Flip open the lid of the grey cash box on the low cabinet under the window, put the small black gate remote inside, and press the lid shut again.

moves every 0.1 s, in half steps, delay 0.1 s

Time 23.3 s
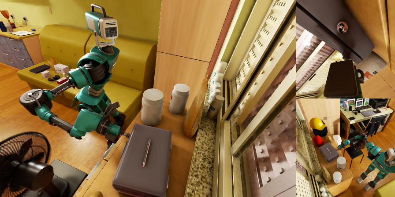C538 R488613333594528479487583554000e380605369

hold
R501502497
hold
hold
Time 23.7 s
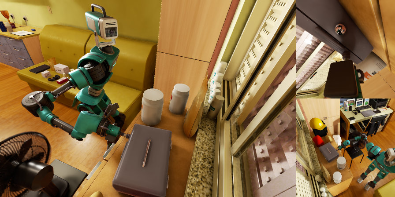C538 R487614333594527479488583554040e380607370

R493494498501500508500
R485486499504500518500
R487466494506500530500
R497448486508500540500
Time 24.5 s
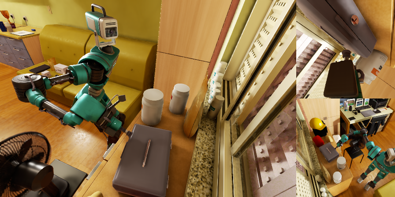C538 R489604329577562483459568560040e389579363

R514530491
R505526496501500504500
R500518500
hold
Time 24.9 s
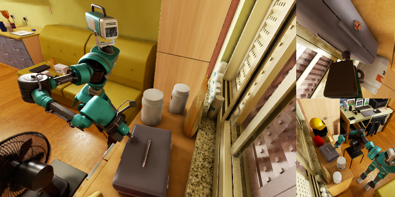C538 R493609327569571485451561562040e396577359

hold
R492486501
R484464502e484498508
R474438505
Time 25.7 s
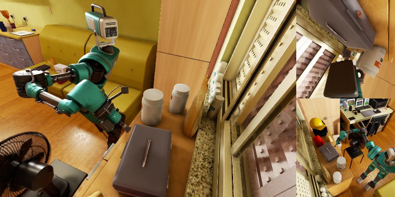C538 R485593328569571485451561562040e391574363

R484460503
R492480501
hold
hold
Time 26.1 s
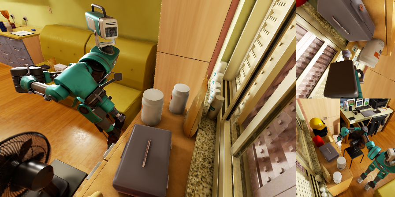C538 R482583329569571485451561562040e389571365

hold
hold
hold
hold
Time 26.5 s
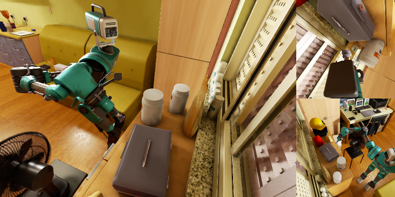C538 R482583329569571485451561562040e389571365

hold
hold
hold
hold
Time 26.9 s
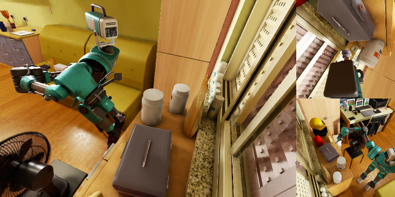C538 R482583329569571485451561562040e389571365

done
